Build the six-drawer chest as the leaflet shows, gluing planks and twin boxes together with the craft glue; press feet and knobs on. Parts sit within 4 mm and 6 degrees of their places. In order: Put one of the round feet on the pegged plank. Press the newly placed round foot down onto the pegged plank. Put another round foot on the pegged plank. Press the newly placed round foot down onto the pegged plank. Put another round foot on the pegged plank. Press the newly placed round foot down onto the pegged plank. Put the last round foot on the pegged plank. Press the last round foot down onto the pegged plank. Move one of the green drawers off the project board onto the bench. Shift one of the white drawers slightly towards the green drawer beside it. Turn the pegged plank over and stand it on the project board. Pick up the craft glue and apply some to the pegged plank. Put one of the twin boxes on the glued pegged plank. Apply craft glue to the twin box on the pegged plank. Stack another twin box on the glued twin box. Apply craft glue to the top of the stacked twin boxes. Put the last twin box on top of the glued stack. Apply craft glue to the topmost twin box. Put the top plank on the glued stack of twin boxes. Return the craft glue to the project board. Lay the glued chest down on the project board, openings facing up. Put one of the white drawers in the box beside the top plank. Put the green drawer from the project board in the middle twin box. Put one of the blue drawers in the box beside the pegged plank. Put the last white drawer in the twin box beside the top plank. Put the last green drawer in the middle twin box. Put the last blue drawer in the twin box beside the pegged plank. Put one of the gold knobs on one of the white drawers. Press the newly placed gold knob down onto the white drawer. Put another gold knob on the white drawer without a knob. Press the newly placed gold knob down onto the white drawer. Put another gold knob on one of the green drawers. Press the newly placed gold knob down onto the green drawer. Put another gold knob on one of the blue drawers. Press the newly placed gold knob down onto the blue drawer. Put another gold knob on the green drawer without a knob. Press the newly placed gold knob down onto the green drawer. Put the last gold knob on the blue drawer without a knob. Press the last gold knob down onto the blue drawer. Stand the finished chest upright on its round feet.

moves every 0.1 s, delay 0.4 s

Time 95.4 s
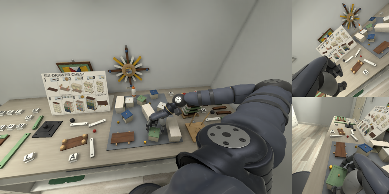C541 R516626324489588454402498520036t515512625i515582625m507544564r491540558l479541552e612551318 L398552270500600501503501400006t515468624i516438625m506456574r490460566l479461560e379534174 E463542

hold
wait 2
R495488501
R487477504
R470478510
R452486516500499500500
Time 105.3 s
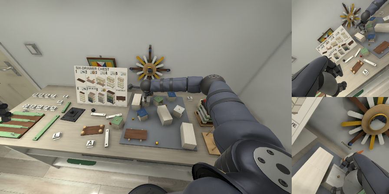C541 R505625393501600501514498599036t515510624i515578625m507544567r491540559l479539553e576559340 L408552290500600501482501402006t515468624i516438625m506456574r490460566l479461560e370534200 E474542

R505471498498489504500
R503483495500487501500r500501499l500501499
R502498491502486498500
R503514490503488496500
R504525491502492496500
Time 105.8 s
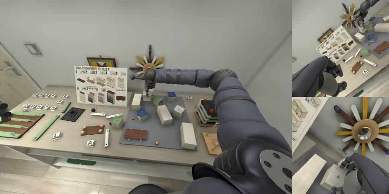C541 R507608393496600500506501600036t514510624i515578625m507545563r490541557l478541552e583551338 L408552290500600501482501402006t515468624i516438625m506456574r490460566l479461560e370534200 E474542

R503531495501496497500
R501532498e498509501
R499529500e495509502
R500523500e497507501
R500513499
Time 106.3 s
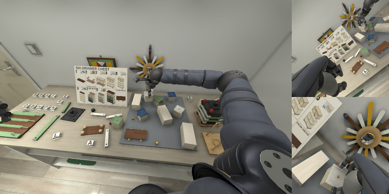C541 R509610389499600501484499599036t514510624i515578625m507545563r490542556l478542551e589552335 L408552290500600501482501402006t515468624i516438625m506456574r490460566l479461560e370534200 E474542

R500504499
hold
hold
R500502501500501500500
R499505502
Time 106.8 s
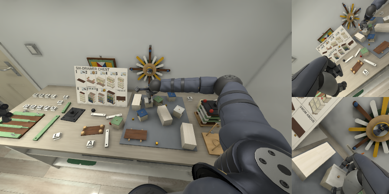C541 R509623389500600501483499599036t514510624i515578625m507545563r490542556l478542551e588557335 L408552290500600501482500402006t515468624i516438625m506456574r490460566l479461560e370534200 E474542

R499506501500501499500
R500505500
R500503500
Rt501511499i501490499r500501500
Rt500504500i500497500
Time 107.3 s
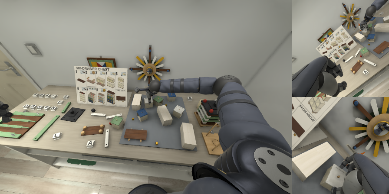C541 R509625389500600501484499599036t514510624i515578625m507545563r490542556l478542551e587557335 L408552290500600501482501402006t515468624i516438625m506456574r490460566l479461560e370534200 E474542

Rt500499500i500501500r500499500
Rt500498500i500502500r500499500
Rt500497500i500503500
Rt500496500i500504500
Rt500495500i500508500m500499505r500500503l500498504
Rt501498500m500500506r500499504l500499503
Rm500500506r500499508l501498505
Rm500500506
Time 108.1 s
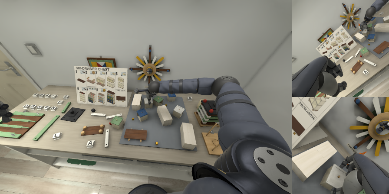C541 R509626389501600501485499599040t514508624i515581625m507545563r490542556l478542551e586558336 L408552290500600501482501402006t515468624i516438625m506456574r490460566l479461560e370534200 E474542

Rl500500502
Rm500499504r500500502l500500502
Rl500499502
Rl501499503
hold
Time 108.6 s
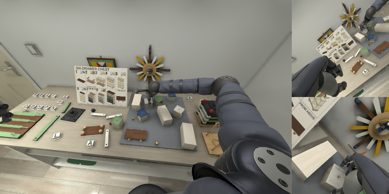C541 R509626389501600501485499599047t515504624i515588625m507544570r490540564l479539556e586558336 L408552290500600501482501402006t515468624i516438625m506456574r490460566l479461560e370534200 E474542

R501499500
R501492500
R500484500
R500477499
R500474499
R499477500
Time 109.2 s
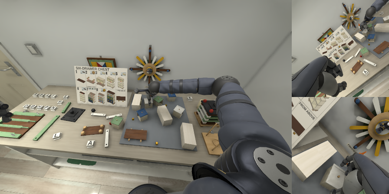C541 R509626389501600501485499599047t515504624i515588625m507543574r490540566l479539559e587558336 L408552290500600501482501402006t515468624i516438625m506456574r490460566l479461560e370534200 E474542

R500483500
R500491500
hold
hold
R500500500
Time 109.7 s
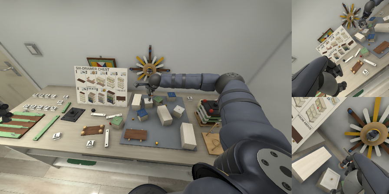C541 R509614389501600502485499599047t515504624i515588625m507543574r490540566l479539559e588554335 L408552290500600501482501402006t515468624i516438625m506456574r490460566l479461560e370534200 E474542

Rt500499500i501503500m499500504
Rt500493501i504509501m498505523
Rt500488500i506511501m498528544
Rt500486498i506510499m501552543
Ri502507498m503552526
Ri503505499m501537507
Rm500517500
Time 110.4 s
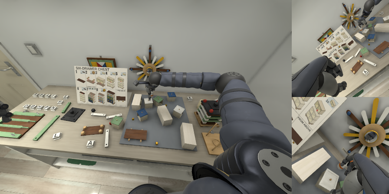C541 R509613389501600501485499599051t515502625i516593626m505543582r490540566l479539559e588553335 L408552290500600501482501402006t515468624i516438625m506456574r490460566l479461560e370534200 E474542

Rt500499500
hold
hold
hold
R488498491t500504501i500492501m500495500e492497504
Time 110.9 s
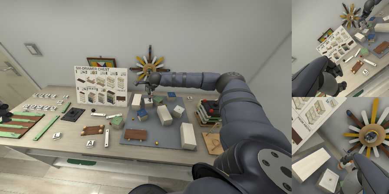C541 R509613389501600501485499599096t515488623i523605625m507604626r490540566l479539559e588553335 L408552290500600501482501402006t515468624i516438625m506456574r490460566l479461560e370534200 E474542

R474497482t500512501i500486501m500487500e483497508
R461496475500501500500t500511501i500492501e472497511
R456496471t500506500i500495500m500495500e465499513
R459497473500501500500t500505500i500497500m500496500e466498510
R465499476t500505501e468500509
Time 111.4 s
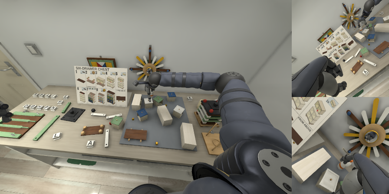C541 R507612388501600501485499599096t515489623i524604625m506605625r490540566l479539559e587553336 L408552290500600501482501402006t515468624i516438625m506456574r490460566l479461560e370534200 E474542

R466501476499501500500t500503500e467502508
R464502475e463502507
R462505475e462503505
R462504475e461502503
R465505477500501500500e463502501
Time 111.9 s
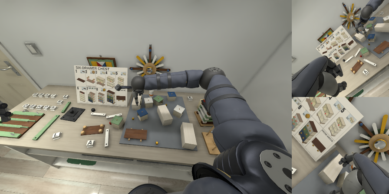C541 R487610374501600501486499599075t515502624i524592625m506592625r490540566l479539559e571552341 L408552290500600501482501402006t515468624i516438625m506456574r490460566l479461560e370534200 E474542

R468506478
R465508476500501501500
R462510474
R464511476e461508492
R466511477499501500500e462506490
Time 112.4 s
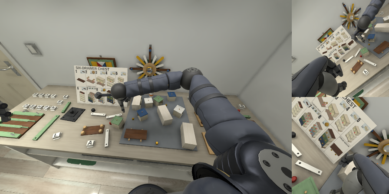C541 R467612361501600501488499599074t515503624i524591625m506591625r490540566l479539559e550553344 L408551290500600501482501402006t515468624i516438625m506456574r490460566l479461560e370534200 E474542

R463514475e458510486
R459517472e456514482
R465515476e461511482
R476510483
R488505492500501501500
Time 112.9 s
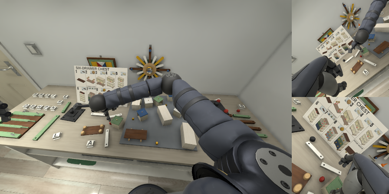C541 R449617350500600500489500599074t515503624i524591625m506591625r490540566l479539559e529557340 L408552290500600501482501402006t515468624i516438625m506456574r490460566l479461560e370534200 E474542

hold
hold
hold
hold
hold
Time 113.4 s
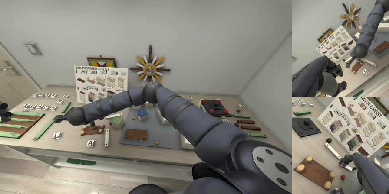C541 R432624339500600500490500599074t515503624i524591625m506591625r490540566l479539559e512562333 L408552290500600501482501402006t515468624i516438625m506456574r490460566l479461560e371534200 E474542

R501510500
R501521500
R501526500
R500523500
R500519499
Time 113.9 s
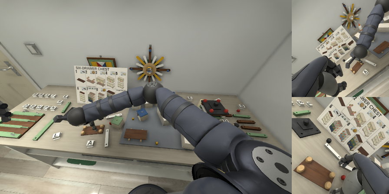C541 R432624338500600500490500600074t515503624i524591625m506591625r490540566l479539559e512562333 L408552290500600501482501402006t515468624i516438625m506456574r490460566l479461560e370534200 E474542

R500515500e499505498
R501509500
hold
R500500500
Rt500505500i500496500m500496500
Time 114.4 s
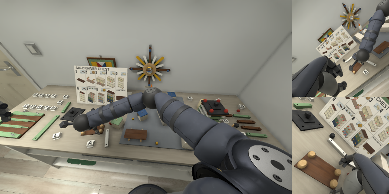C541 R432636338500600500490500600074t515503624i524591625m506591625r490540566l479539559e512569331 L408552290500600501482501402006t515468624i516438625m506456574r490460566l479461560e370534200 E474542

Ri500495500m500495500
Rt500505500i500495500m500495500
Rt500505500i500495500m500495500
Rt500505500i500495500m500495500
Rt500505500i500495500m500495500
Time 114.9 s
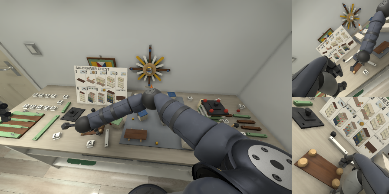C541 R432638338500600500490500600072t515504624i524590625m506590625r490540566l479539559e511569331 L408552290500600501482501402006t515468624i516438625m506456574r490460566l479461560e370534200 E474542

Rt500504500i500495500m500495500
Rt500504500i500495500m500495500
Rt500499500i500495500m501500500
Rt500505500i500499500m500499500
Rt501514499i499496500m500495499r500500498l500501498
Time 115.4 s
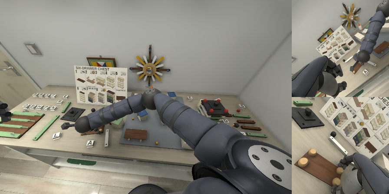C541 R432638338500600500490500600054t515512624i524581625m506581625r490540566l479539559e511569331 L408552290500600501482501402006t515468624i516438625m506456574r490460566l479461560e370534200 E474542

Rt501522497i499492499m500491498r500500497l500500497
Rt501522497i499490499m500490498l501500497
Rt501522496i499487498m500487497r500500497l501500497
Rr500500497
Rl500500498
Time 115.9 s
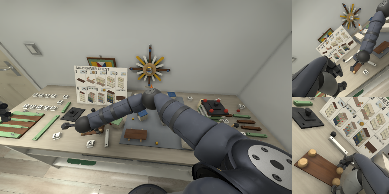C541 R432638338500600500490500600051t515514624i524580626m506580625r490541565l479539558e511569331 L408552290500600501482501402006t515468624i516438625m506456574r490460566l479461560e370534200 E474542

Rr499500497l500500498
Rl500500498
Rt502522496r500501497l500501498
Rr500501498
Rl500501499
Rr500501499l500501499
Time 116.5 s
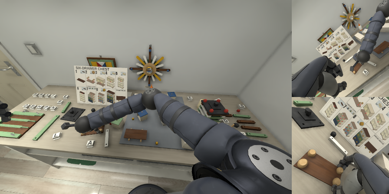C541 R432638338500600500490500600049t515515624i525578625m506579625r490540560l479539554e511569331 L408552290500600501482501402006t515468624i516438625m506456574r490460566l479461560e370534200 E474542

Rl500501499
Rr500501499l500501499
Rr499501499
Rr499501499
hold
hold
hold
Ri498488498
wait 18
Rt503522496
hold
Ri497488499
Rt502522496m500489498
hold
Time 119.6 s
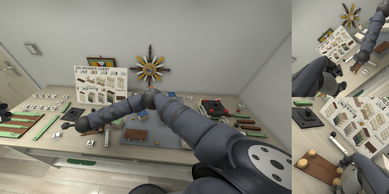C541 R432638338500600500490500600049t515515624i524578625m506579625r490543556l478542551e511569331 L408552290500600501482501402006t515468624i516438625m506456574r490460566l479461560e370534200 E474542

Rt501522496i498488498
hold
hold
Rm501489497
Rt500523496
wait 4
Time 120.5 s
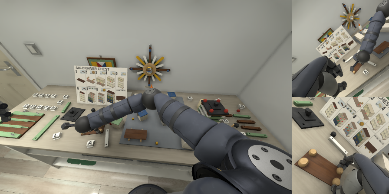C541 R432638338500600500490500600049t516514625i523578626m506579625r490543556l478542551e511569331 L408552290500600501482501402006t515468624i516438625m506456574r490460566l479461560e370534200 E474542

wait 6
R501489500501499500500 L502500505497496496500t500509500i500491500
R501476499503498501500 L505501511494492492500t500517500i500483500
R503467498508495505500 L508501518490487488500t500524500i499476500
R506464498514491509500e516478512 L510502523487482484500t500523500i499477500
R509464497520488512500e518478512 L512502525486480481500t500516500
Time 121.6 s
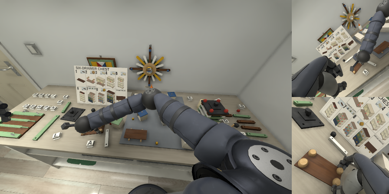C541 R432638338500600500490500600049t515514625i523578626m506579625r490543556l478542551e511569331 L408552290500600501482501402006t515468624i516438625m506456574r490460566l479461560e370534200 E474542

R511465495524486514500e519480511 L512502526486479480500
R511467494526485515500e518483509 L512503526485479480500
R511467494526484516500e518483508 L512503525485479480500
R511468495525484516500e518488508 L512504525485479480500
R511469496525484516500e522500508 L512504525486479480500e502500514
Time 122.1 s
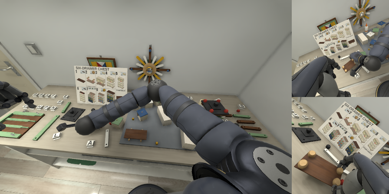C541 R434621338487597520479478595049t515514625i523578626m506579625r490543556l478542551e517560336 L413552299526595485506482402049t515497625i515409626m506456574r490460566l479461560e371527213 E474542

R510469497526484515500e522501507 L512504524486479480500
R510469497526485515500 L512504523485479481500
R510469497526484516500e526503506 L511504521486481483500e501502511
R510469498526484516500e535514507 L509503518489484485500e502500514
R511470499526484516500e537516505 L507502512492489489500
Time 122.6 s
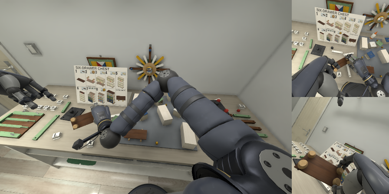C541 R438604336455574550469435569049t515514625i523578626m506579625r490543556l478542551e528553340 L421553312563575478528452417053t515500625i515407625m506456574r490460566l479461560e373523227 E474542

R510470500526484516500e535514503 L505502507495493494500
R509469500526484516500e526506501
R509469500526484516500e521503500 L500500500500499499500
R508469501526484516500e514500500
R508470501526484516500e506492501
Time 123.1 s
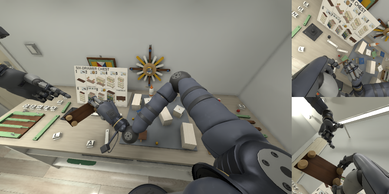C541 R442586335424529557478404520049t514514625i523578626m506579625r490543556l478542551e544557343 L427554323588546489533424443053t515500625i515407625m506456574r490460566l479461560e375525236 E474542

R507470501525485515500m501489498e496486501 Le500502500
R506473501522487513500e492485501
R504480500515490510500
R502490499509494506500
R501494500i498489498
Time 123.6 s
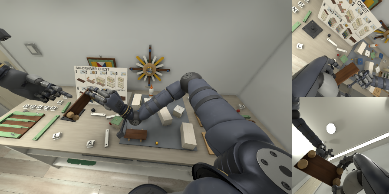C541 R447565334408477531512407466049t514514625i523578626m506579625r490543556l478542551e553556344 L428553324590542492532422447053t515500625i515407625m506456574r490460566l479461560e375524236 E474542

R501497500501499501500
hold
R500500500
hold
Rt503523495
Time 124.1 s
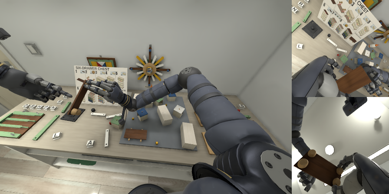C541 R449556333409458508532421447049t514514625i524578626m506579626r490543556l478542551e551552344 L428554324590542492532422447053t515500625i515407625m506456574r490460566l479461560e375525236 E474542

hold
hold
Rt502522496
hold
hold
hold
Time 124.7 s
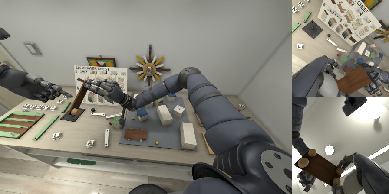C541 R449555333409458508532421447049t515515624i524578625m506579626r490543556l478542551e550552344 L428554324590542492532422447053t515500625i515407625m506456574r490460566l479461560e375525236 E474542

hold
hold
hold
Rm500488497
hold
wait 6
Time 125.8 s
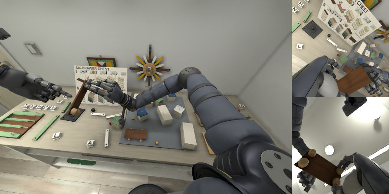C541 R449555333409458508532421447049t515515624i524578625m506579626r490543556l478542551e550552344 L428554324590542492532422447053t515500625i515407625m506456574r490460566l479461560e375525236 E474542

Rt501522496
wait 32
Rm501488497
hold
hold
hold
hold
hold
hold
hold
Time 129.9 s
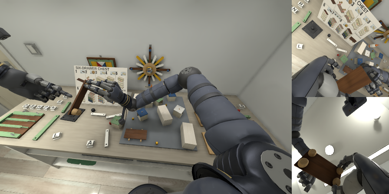C541 R449555333409458508532421447049t515515624i524578625m506579625r490543556l478542551e550552344 L428554324590542492532422447053t515500625i515407625m506456574r490460566l479461560e375525236 E474542

hold
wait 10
L510504498501500500500
L520508497503500499500
L522509498
L519508498502500499500
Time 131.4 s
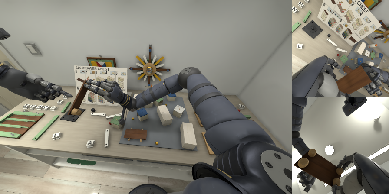C541 R449555333409458508532421447049t515514624i524578625m506579625r490543556l478542551e550552344 L428554324590542492532422447053t515500625i515407625m506456574r490460566l479461560e375525236 E474542

L516507498
L512506499
L507503500
hold
hold
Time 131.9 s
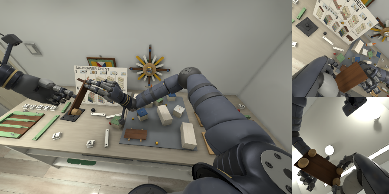C541 R449555333409458508532421447049t515514624i524578625m506579625r490543556l478542551e550552344 L436557323591541493531423444053t515500625i515407625m506456574r490460566l479461560e374526236 E474542

Lt500497500i500504500
Lt500496500i500505500
Lt500496500
Lt500496500i500505500
Lt500496500i500505500
Lt500496500i500505500
Rt502523496 Lt500496500i500505500
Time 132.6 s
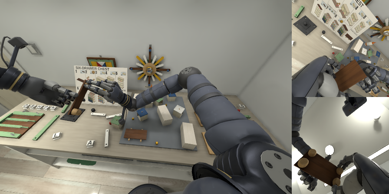C541 R449555333409458508532421447049t515514624i524578625m506579625r490543556l478542551e550552344 L440559323591541494531423444048t515497625i515411625m506456574r490460566l479461560e375526236 E474542

Lt500496500i500505500
Li501500500
Rt501522496 Lt500496500
Lt500496500i501507500l500500499
Lt501490500i501515499m500500497r500500497l500500498
Lt501485498i501520497l501500497
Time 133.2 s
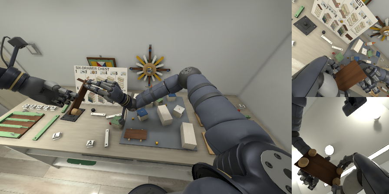C541 R449555333410458508532421447049t515514624i524578625m506579625r490543556l478542551e550552344 L440559323591541494531423444039t515491625i515418625m506456574r490460566l479461560e375526236 E474542

Lt501484498m500500497r500500497
Lt501482498i501519497m500500497r500500497l501499497
Lm500500497r500500497
Li502518498m500500497r500500497l500500498
Lm500500497r500499497l500500498
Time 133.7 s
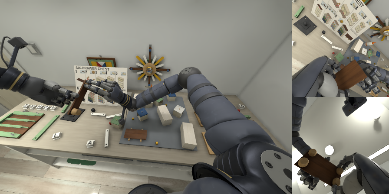C541 R449555333410458508532421447049t515514624i524578625m506579625r490543556l478542551e550552344 L440559323591541494531423444036t515489625i515419625m506456572r490460564l479461558e375526236 E474542

hold
Lm500500497r500499498l500499498
hold
Rt501519497i498490499m500490498 Lm500500497r500499498l500499498
Rt500508499i499496499m500496499
Rt500499500i500501500m500501500
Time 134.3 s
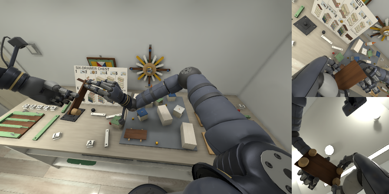C541 R449555333410458508532421448049t515514624i524578625m506579625r490543556l478542551e550552344 L440559323591541494531423444036t515489624i515420625m506456566r490460558l479460553e375526236 E474542

Rt500498500i500502500m500502500 Lm500499499r499499499l500499499
Rt500497500i500503500m501503500
Rt500497500i500504500m500504500
Rt500491500i500510500m500510500r500500503l500499503
Rt500490500i500510500m500510500r500499504
Rr500498507l501498506
hold
R501500500r500501503l500500503
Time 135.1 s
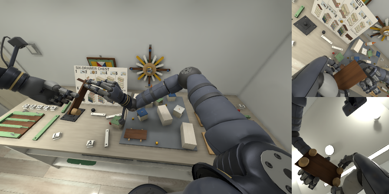C541 R449555333409458508532421447058t515510624i524583625m506584626r490543556l478542551e550552344 L440559323591541494531423444036t515489625i515420626m506455562r490458556l478458551e375526236 E474542

R509504499r500500502l500500502
R520508498r500500502
R524510498
R522510498l501500501e522511499 Le500499500
R514507499r500499501e516511499
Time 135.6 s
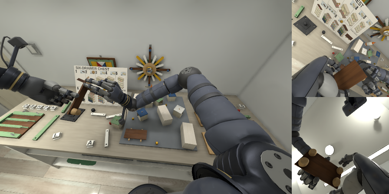C541 R450556333410458507532421447076t515501624i524592625m506593626r490541563l478540557e551552344 L440559323591541494531423444037t515489625i515420626m506455562r490458556l478458551e375526236 E474542

Re507505499 Le501497499
hold
hold
R503496501498503494500
R508490503496506487500
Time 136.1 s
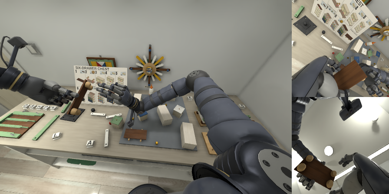C541 R459560333410458508532421447077t515501624i524592625m506593626r490540566l479539559e560555343 L440559323591541494531423444037t515489625i515420626m506455562r490458556l478458551e374526236 E474542

R513483505493510479500e549472490
R516479506491512473500e565472481
R518479506491513472500e567477474
R518481506491513473500e559483471
R517482506490512475500 L500499500
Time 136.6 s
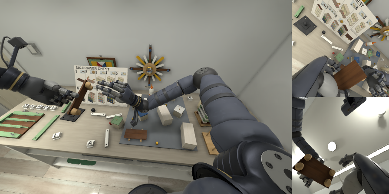C541 R460559333406467513522417449077t515501624i524592625m506593626r490540566l479539559e566552342 L440559323591541494531423444037t515489625i515420626m506455562r490458556l478458551e375525236 E474542

R517485505490512477500
R516488503491511480500
R516490503492509483500
R516492504491509484500
R517492504491509485500
